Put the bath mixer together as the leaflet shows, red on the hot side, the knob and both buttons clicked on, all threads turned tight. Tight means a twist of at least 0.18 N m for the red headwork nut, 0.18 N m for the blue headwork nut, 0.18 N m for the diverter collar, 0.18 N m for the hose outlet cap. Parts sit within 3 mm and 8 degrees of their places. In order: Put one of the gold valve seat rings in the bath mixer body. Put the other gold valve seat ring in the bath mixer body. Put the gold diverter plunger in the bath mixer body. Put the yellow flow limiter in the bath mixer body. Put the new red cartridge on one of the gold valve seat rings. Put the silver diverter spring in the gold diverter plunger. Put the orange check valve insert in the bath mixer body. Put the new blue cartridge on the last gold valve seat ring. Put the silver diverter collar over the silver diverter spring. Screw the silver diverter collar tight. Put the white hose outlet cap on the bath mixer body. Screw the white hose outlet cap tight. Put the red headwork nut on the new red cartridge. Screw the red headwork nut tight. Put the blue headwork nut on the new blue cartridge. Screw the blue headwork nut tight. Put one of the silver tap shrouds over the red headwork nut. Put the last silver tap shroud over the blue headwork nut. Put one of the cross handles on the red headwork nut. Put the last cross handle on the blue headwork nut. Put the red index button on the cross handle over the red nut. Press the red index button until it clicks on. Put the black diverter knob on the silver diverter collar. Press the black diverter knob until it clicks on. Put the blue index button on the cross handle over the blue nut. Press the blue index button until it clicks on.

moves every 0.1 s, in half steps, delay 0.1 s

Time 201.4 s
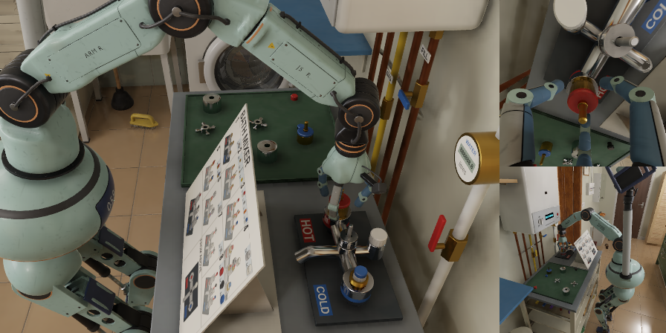C542 R547678425500600500400500497069t500458647i540517646m465524646e473573437

Ri497503500
R500494500
R499472502
R492450504500498500500
R469452517500484500500
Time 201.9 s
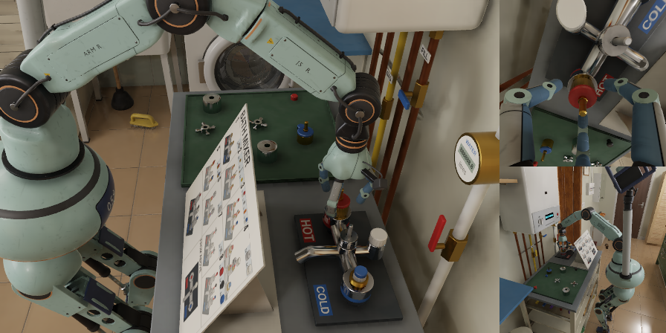C542 R547674425500600500400500497071t500457646i538522646m463522646e472572437

R444470532500466500500
R426496549500446500500
R419518559499430502500
R423522566501420503500
R430518574502414501500
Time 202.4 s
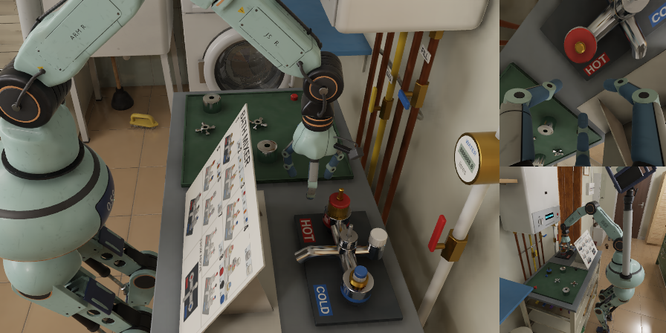C542 R530672437500600499412500453071t500457646i538522646m463522646e462558442

R443512580502414501500
R451510586502412501500
R468510587502412501500
R481508589502410501500
R494510590502412501500
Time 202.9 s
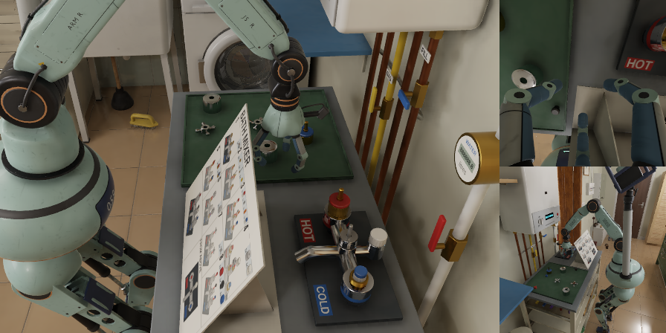C542 R517675460500600500475500403071t500457646i538522646m463522646e456552452

R505510593502412501500
R517510592502412501500
R527510591502410501500
R539510592500412500500
R551510593501414498500
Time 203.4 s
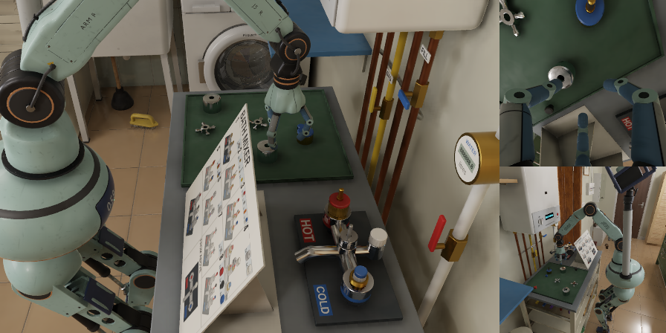C542 R522678487500600499563499422071t500457646i538522646m463522646e461559466

R558510588503422499500
R561510580502430501500
R555510564502448501500
R543508546501468498500
R525504524501486498500
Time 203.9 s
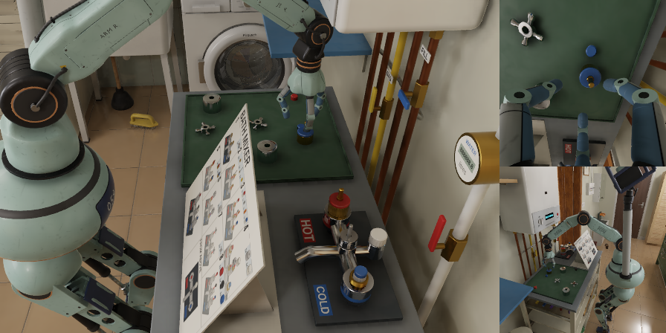C542 R536680506499600499594500465071t500457646i538522646m463522646e468572475

R507500507501496498500
hold
hold
R500522500t500505500i496498500m504497500
R501544503
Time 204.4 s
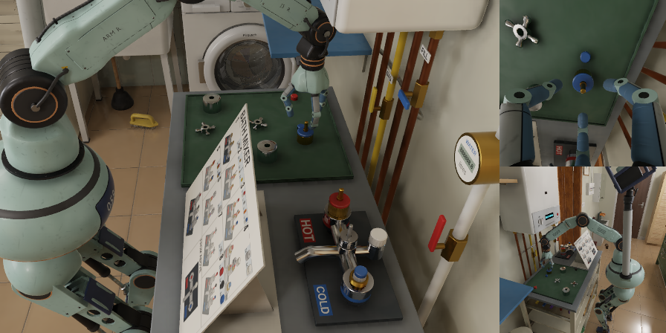C542 R538681508500600500595500469070t500457646i538522646m463522646e469575477

R501556503t500505500i496498500
R501554503t500505500i496497500m504498500
R498546499t500505500i496497500m504498500
R498532499t500505500i496497500m504498500
R498518499t500505500i496498500m504498500
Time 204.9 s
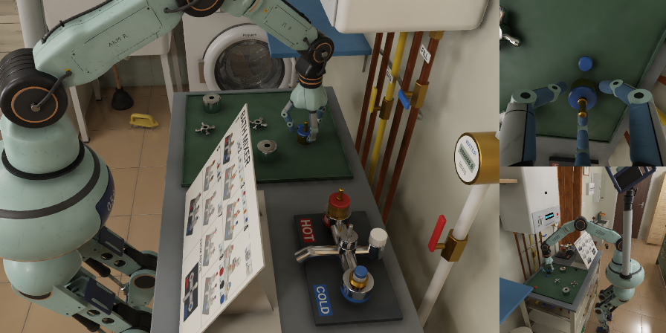C542 R538694508500600500595500469055t500466646i532518646m469518646e472582478

R500506500t500505500i496498500m504498500
R500502500t500505500i496498500m504498500
Rt500505500i496498500m504498500
Rt500505500i496498500m504498500
Rt500499500i496498500m499500500
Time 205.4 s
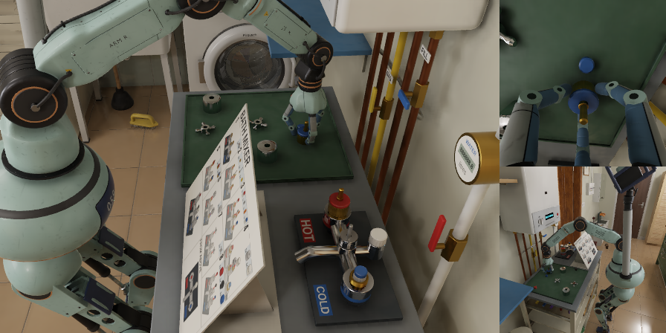C542 R538696508500600500595500469042t500473647i526515647m474516647e473584479

R500496500t500502499i497498499m503498499
R499480497t500507498i492495497m508494497
R496462488502496501500t500511496i488493495m514492495
R488456458502482501500t500511496i487493495m515492494
R478460429500462500500m514492494
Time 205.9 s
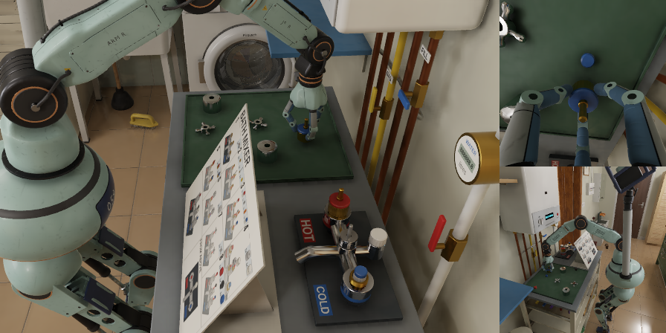C542 R537690506500600500596500472039t500474646i525514646m475515646e472581477

R475468408500446500500
R475478398500436500500
R478482393499428502500i487494495
R483482394499422502500
R487482394501416503500
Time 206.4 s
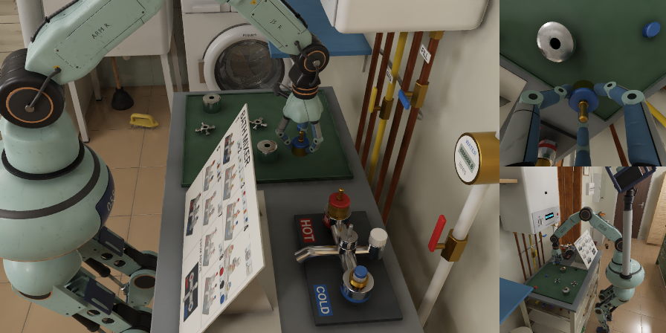C542 R531683480500600500596500528039t500475646i525514646m475515646e467566464

R492482395502412501500
R496482393500410500500
R497484394498410499500
R502484395499408502500m512491495
R506484395499410502500
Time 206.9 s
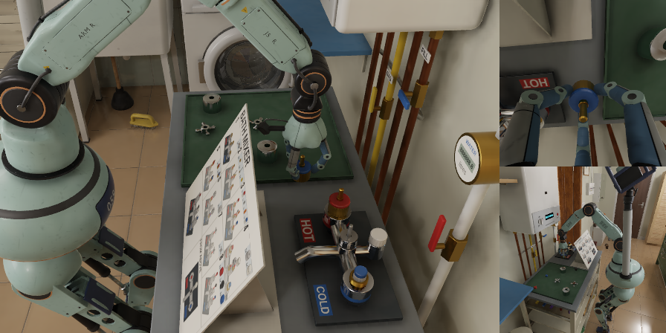C542 R529679451500600501545499589039t500475646i525514646m475515646e464560450

R509482395500410500500
R512482394500412500500
R516482395500416500500
R519484394500418500500
R523484395498424499500
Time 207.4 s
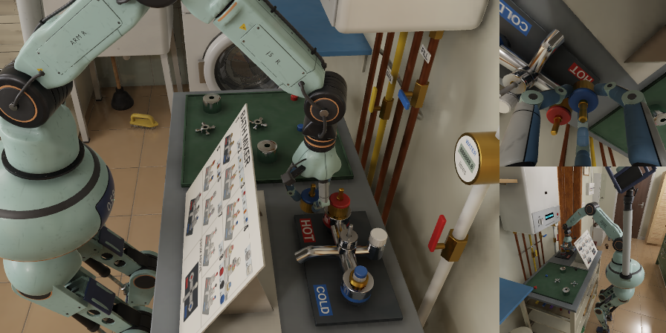C542 R533674419499600501458499591039t500474646i524514646m475515646e464561435

R529484397498432499500
R534484400500444500500
R540484402500458500500
R548484405498476499500
R551484411
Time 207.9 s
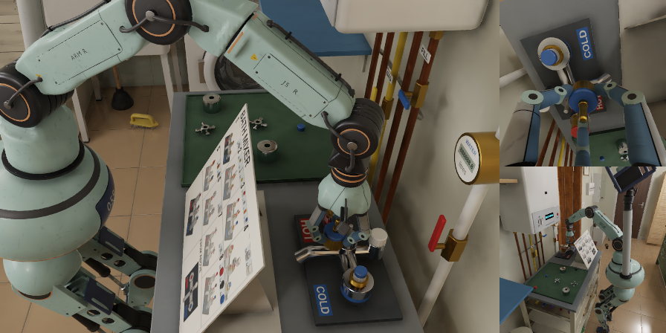C542 R541670394499600500423499564039t500474646i524514646m475515646e468569424

R547488428
R538492448
R522494474
hold
hold
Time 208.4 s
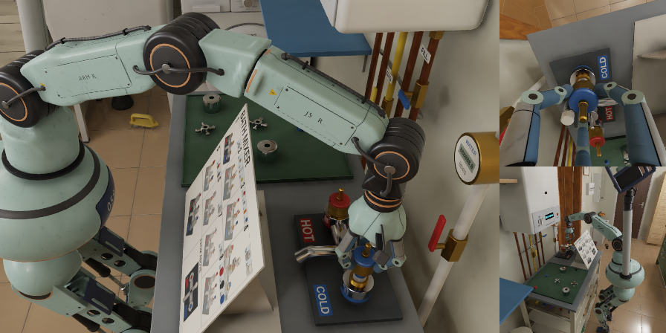C542 R551668380499600500422500563039t500474646i524514646m475515646e474586415

hold
R499518497501492498500
R499538497501486498500
R498542499501488498500t500509496i488495495m512492495
R500532500501502498500t500509497
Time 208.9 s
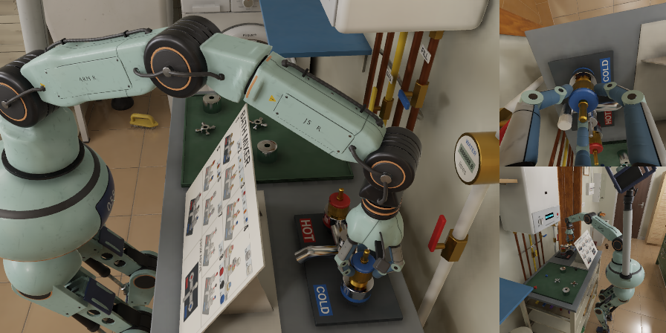C542 R551673380500600500419500558039t500474646i524514646m475515646e474587414

R498518499500548500500m511493496
R498508499500596500500i489495496
R498502499500616500500t500508497
R496502499499620502500
R497504501499620502500
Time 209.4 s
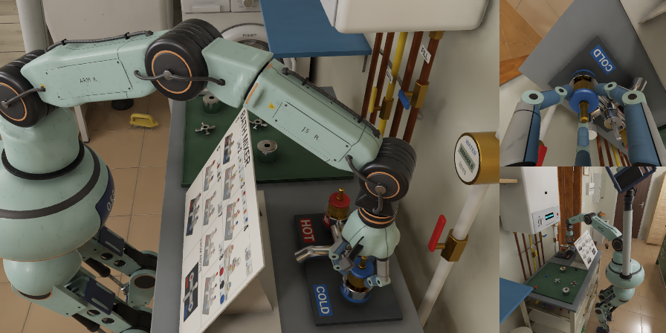C542 R550676380501600500474500597039t500475646i524515646m475516646e474588414

R497502501499618502500
R497502501500620500500
R499502502500620500500
R499502502500620500500
R501502503499620502500
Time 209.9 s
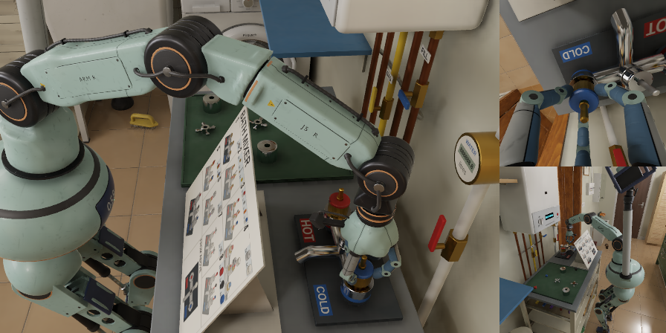C542 R550676380501600500575500566039t500475646i524515646m475516646e474587414

R501502503499620502500
R502502501500618500500
R502502501500620500500
R502502501500620500500
R502502501500620500500
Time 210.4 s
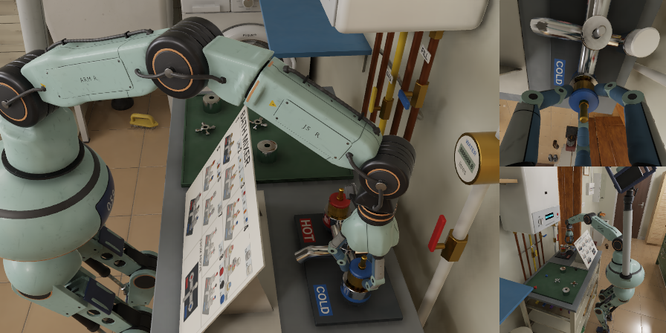C542 R550677381500600500592500460039t500475646i525514646m475516646e475588415

R503502499500620500500
R503502499499620502500
R503502499497620501500
R504502498498622499500t500507498i488496496m511491496
R502502497498620499500
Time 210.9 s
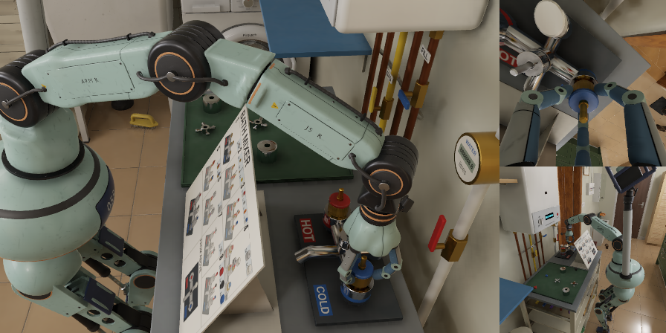C542 R551677381500600500492500400039t500475646i524514646m475515646e475589414

R502502497500618500500
R501502498500618500500
R499502497498620499500
R499502497497620501500
R499502497499620502500
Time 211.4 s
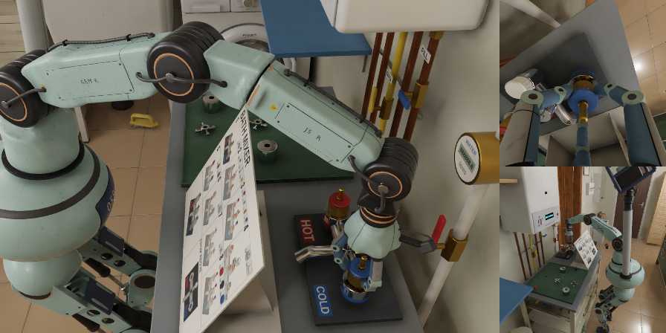C542 R551677380500600501412501453039t500474646i524514646m474514647e475589414

R499502497500612500500
R499502497500570500500
R501502498499526502500
hold
Ri490495496m512493495
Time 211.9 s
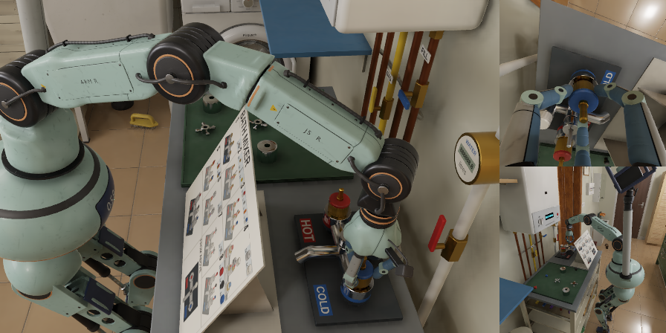C542 R551677380500600501401500517039t500475646i523515646m474514647e475589414

Rt500506498i493496497m509495496
Rt500502499i497499499m503498499
R500500500500490500500t500499500i501501500m499500500
R499500502500450500500t500496500i503501500m498501500
R498502503500406500500t500495500i504502500m497502500
R498502503500386500500t500497500
R499500502503384499500t500497500i501501500m500501500
